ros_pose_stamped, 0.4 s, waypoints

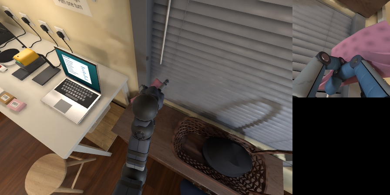R 515 129 336, 59 15 -79, 18 94 31, 18, tips 0 16 123, -21 1 92, -3 50 150, -92 0 144. Base. Camera 258 31 814, 43 23 -87, 47 -88 0
pose: {position: {x: 0.5150, y: 0.1290, z: 0.3360}, orientation: {x: 0.133, y: 0.938, z: 0.121, w: 0.297}}
gripper: {position: 0.0181}
thumb: {thumb_x: 0.0000, thumb_y: 0.0162, thumb_z: 0.1234}
index: {index_x: -0.0210, index_y: 0.0012, index_z: 0.0922}
middle: {middle_x: -0.0032, middle_y: 0.0503, middle_z: 0.1498}
ring: {ring_x: -0.0920, ring_y: 0.0000, ring_z: 0.1437}
base: {forward: 0.0000, left: 0.0000, turn_left: 0.000}

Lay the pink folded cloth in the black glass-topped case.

pose: {position: {x: 0.5148, y: 0.1289, z: 0.3802}, orientation: {x: 0.133, y: 0.938, z: 0.121, w: 0.297}}
gripper: {position: 0.0032}
thumb: {thumb_x: 0.0000, thumb_y: 0.0220, thumb_z: 0.1171}
index: {index_x: -0.0205, index_y: -0.0002, index_z: 0.0940}
middle: {middle_x: -0.0002, middle_y: 0.0292, middle_z: 0.1459}
ring: {ring_x: -0.0923, ring_y: 0.0000, ring_z: 0.1437}
base: {forward: -0.0001, left: 0.0000, turn_left: 0.000}
